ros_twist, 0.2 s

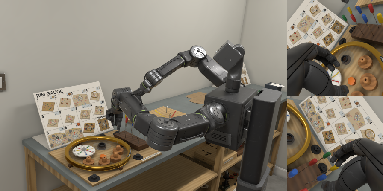R 529 80 208, 0 0 -100, 98 22 0, 37, tips 13 15 104, 20 64 105, 5 64 105, -8 34 56, -18 33 50. L 461 322 206, 0 0 -100, -82 57 0, 37, tips 13 -15 104, 20 -64 105, 5 -64 105, -8 -34 56, -18 -33 50. Base. Camera -310 1387 787, 49 -82 -31, -84 -53 7

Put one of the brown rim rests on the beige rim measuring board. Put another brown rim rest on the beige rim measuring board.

right_twist: {linear: {x: -0.001, y: -0.002, z: 0.001}, angular: {x: 0.00, y: 0.00, z: 0.00}}
right_gripper: {position: 0.037}
right_thumb: {thumb_x: 0.000, thumb_y: 0.000, thumb_z: 0.000}
right_index: {index_x: 0.000, index_y: 0.000, index_z: 0.000}
right_middle: {middle_x: 0.000, middle_y: 0.000, middle_z: 0.000}
right_ring: {ring_x: 0.000, ring_y: 0.000, ring_z: 0.000}
right_little: {little_x: 0.000, little_y: 0.000, little_z: 0.000}
left_twist: {linear: {x: -0.001, y: -0.002, z: 0.001}, angular: {x: 0.00, y: 0.00, z: 0.00}}
left_gripper: {position: 0.037}
left_thumb: {thumb_x: 0.000, thumb_y: 0.000, thumb_z: 0.000}
left_index: {index_x: 0.000, index_y: 0.000, index_z: 0.000}
left_middle: {middle_x: 0.000, middle_y: 0.000, middle_z: 0.000}
left_ring: {ring_x: 0.000, ring_y: 0.000, ring_z: 0.000}
left_little: {little_x: 0.000, little_y: 0.000, little_z: 0.000}
cmd_vel: {linear: {x: 0.027, y: 0.156}, angular: {z: 0.43}}
